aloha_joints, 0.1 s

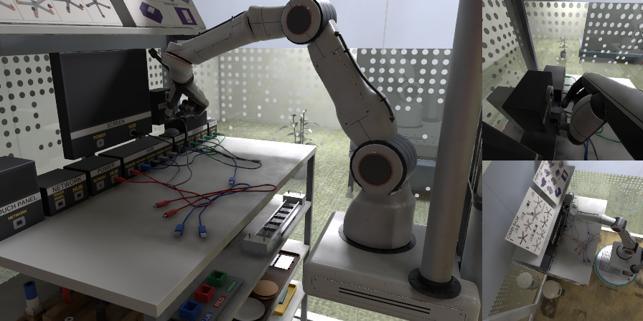R joints 11 27 82 -63 60 109, 773 -263 142, 53 -6 -85, -18 -98 -5, 2, tips 22 50 154, 26 83 157, 9 64 89, -15 61 79, -32 59 72. Torso joints 442. Base. Camera 2 884 415, 39 -87 -30, -91 -41 -1
[0.193, 0.465, 1.426, -1.093, 1.041, 1.902, 0.02, 0.022, 0.050, 0.154, 0.026, 0.083, 0.157, 0.009, 0.064, 0.089, -0.015, 0.061, 0.079, -0.032, 0.059, 0.072, 0.442, 0.000, 0.000, 0.000]

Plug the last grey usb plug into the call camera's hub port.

[0.190, 0.483, 1.398, -1.091, 1.050, 1.891, 0.00, 0.029, 0.078, 0.139, 0.031, 0.055, 0.140, 0.009, 0.064, 0.089, -0.014, 0.062, 0.080, -0.031, 0.059, 0.072, 0.442, 0.000, 0.000, 0.000]
